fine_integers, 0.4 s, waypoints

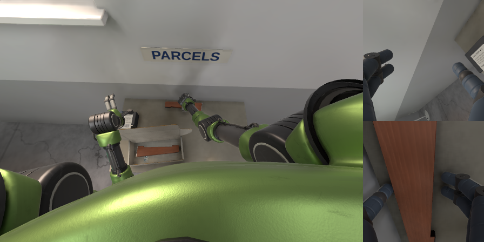R 589 -140 817, 0 -1 -100, -97 25 0, 70, tips 0 -54 145, 12 34 146, -12 33 146. L 472 254 1201, 88 15 -45, -44 -11 -89, 87, tips 0 52 146, 12 -52 147, -12 -52 147. Base. Head -12 69. Camera 88 -11 1814, 35 -7 -93, -20 -98 0
58852,-14020,81699,19247,-24793,72,7013,0,-5395,14544,1151,3354,14632,-1151,3301,14627,47243,25361,120140,-16782,13630,-8727,8727,0,5245,14611,1151,-5192,14690,-1152,-5192,14690,0,0,0,-2014,11998

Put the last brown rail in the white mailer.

58858,-14019,81695,19247,-24792,71,6358,0,-5372,14523,1152,2585,14637,-1152,2668,14629,47255,25355,120133,-16780,13630,-8726,8782,0,5272,14609,1151,-5227,14687,-1152,-5227,14687,-4,3,0,-2022,11994
